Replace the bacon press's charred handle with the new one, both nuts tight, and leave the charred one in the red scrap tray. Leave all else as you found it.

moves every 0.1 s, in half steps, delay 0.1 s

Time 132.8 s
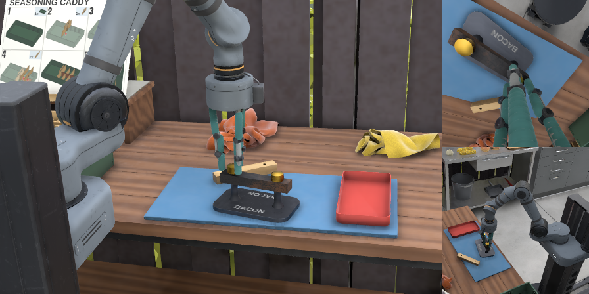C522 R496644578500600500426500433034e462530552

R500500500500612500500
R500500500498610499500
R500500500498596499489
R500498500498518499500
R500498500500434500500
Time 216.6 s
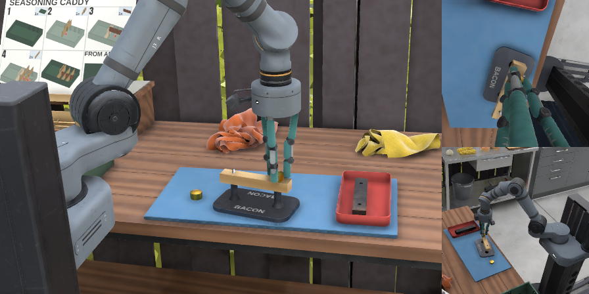C522 R520645567500600500543500410025e479534546

R500500500498616499500
R500500500500618500500
R500500500500616500500
R500500500498616499500
R499500502498618499500
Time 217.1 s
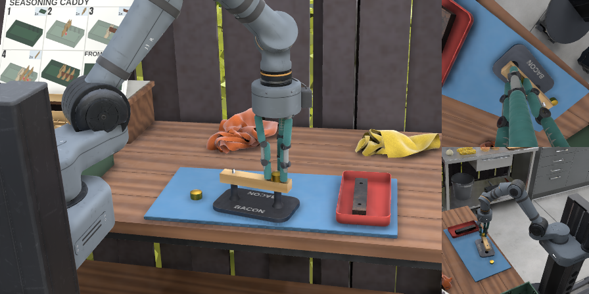C522 R520645567499600500439500421025e477536547

R499500502498618499500
R500500500498618499500
R500500500500618497500
R500500500500618497500
R500500500500612500500
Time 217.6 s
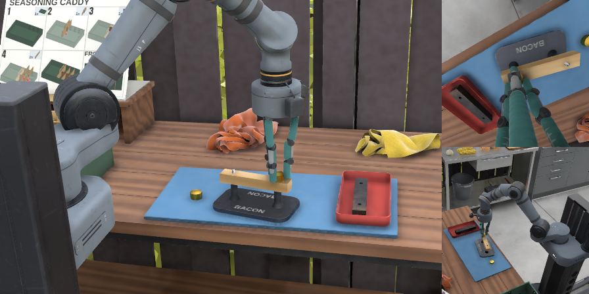C522 R520645566500600500402500520025e474538549

R500500500500590500500
R500500500500568500500
R500500500500544500500
R500500500498528499500
hold
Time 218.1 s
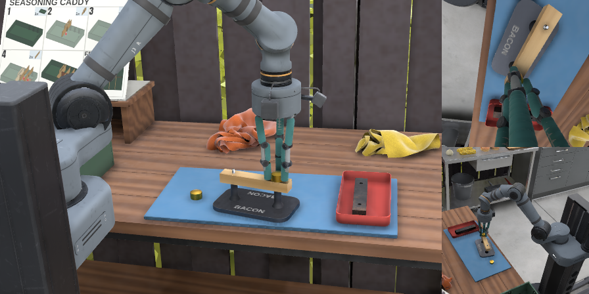C522 R520645567499600501434499575026e474539549

hold
R500500500500502500500
hold
R500500500500502500515
hold
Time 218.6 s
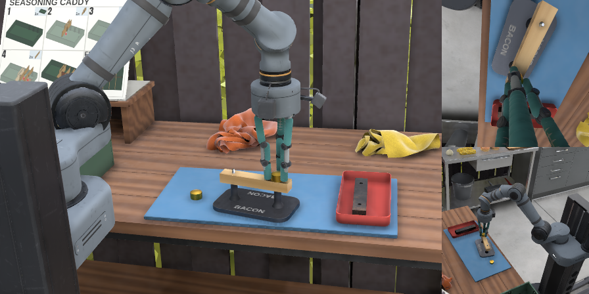C522 R520645567500600500437500578027e473539549

hold
hold
R500496500
R500480500500496500500
R497458500500486500500
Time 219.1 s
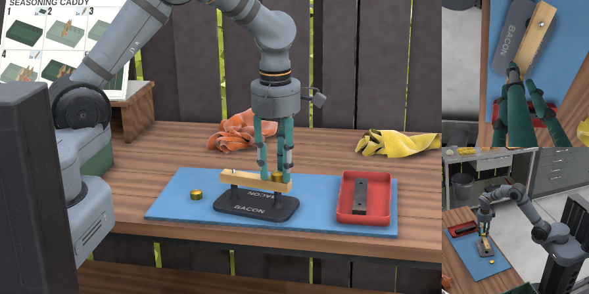C522 R520643567500600500437500578041e473538549

R489436504500452500500
R477422512500418500500
R453432521499402502500
R432452531499396502500
R418474538499394502500
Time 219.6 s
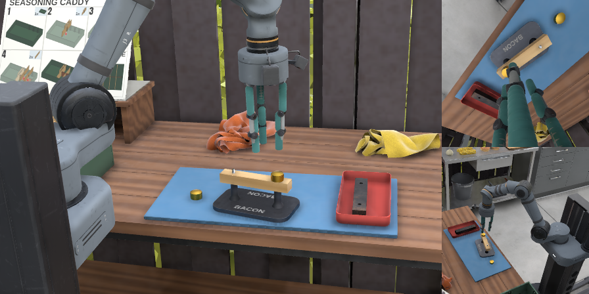C522 R510626571501600500401501517041e461529547

R411490540500394503500
R411502540500396503500
R414510540499396502500
R417526539499396502500
R422544536500396503500
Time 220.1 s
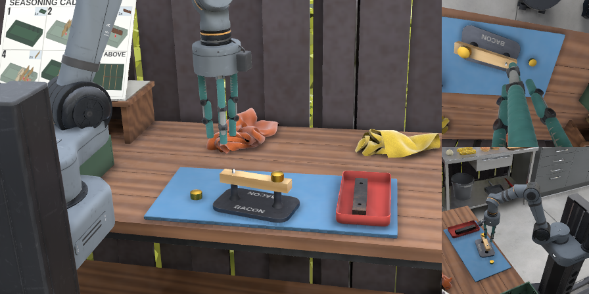C522 R487628581501600500432500426041e446525549

R438562529500396503500
R455576522500396503500
R470584514500400503500
R482584509502406501500
R492566503503426500500
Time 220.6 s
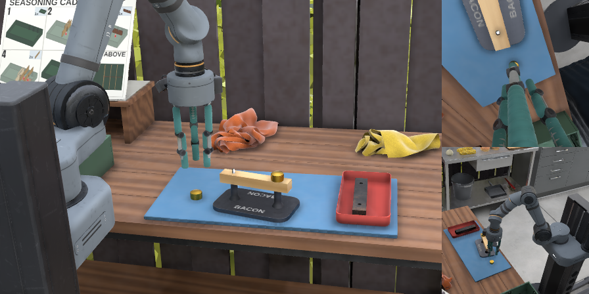C522 R475648587500600499521499402041e449529559

R497546500503450500500
R500522500502474501500
R500506500
hold
hold
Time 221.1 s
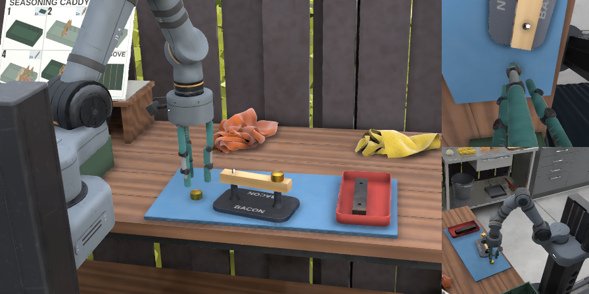C522 R474654587500600500544500410041e453531562

R501522498
R503542500
R502542501
R502532501
R498518499
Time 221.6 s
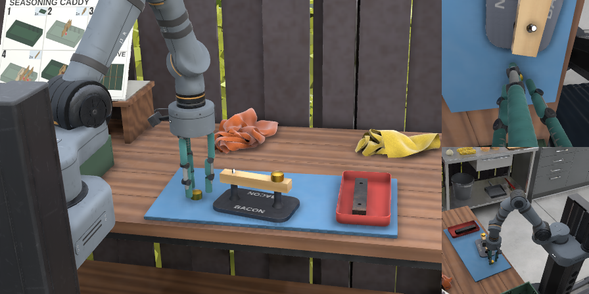C522 R475663587499600500544500410041e457536566

hold
hold
R500498500500500500482
R500500500
hold
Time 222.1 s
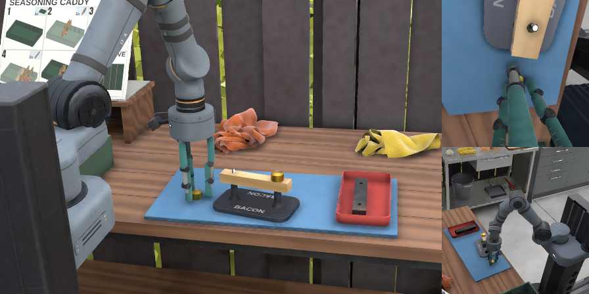C522 R475663586500600500544500410036e457536567

hold
hold
hold
hold
R500500500500500500496
hold
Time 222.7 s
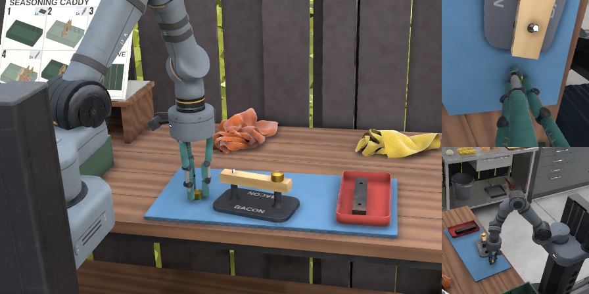C522 R475663587500600500544500410026e457537567

hold
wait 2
R500484500500480500500
R500466500500456500500
R503454500500430500500
R504452498500410500500
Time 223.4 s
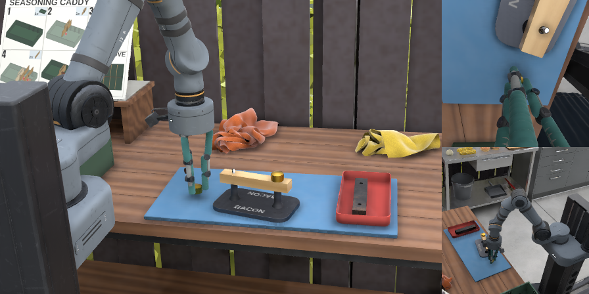C522 R475657587500600500569500428026e455533563

R507452498500400500500
R508452497499398502500
R512454495499398502500
R515456495499400502500
R522458493499398502500
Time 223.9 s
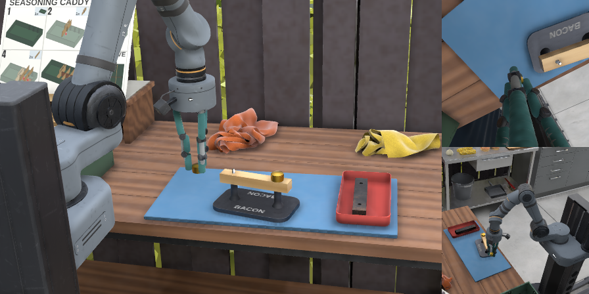C522 R477644586500600500599500515026e453526554

R528462489499398502500
R536468489502398501500
R540476487502398501500
R543486484500398500500
R544494485500402500500
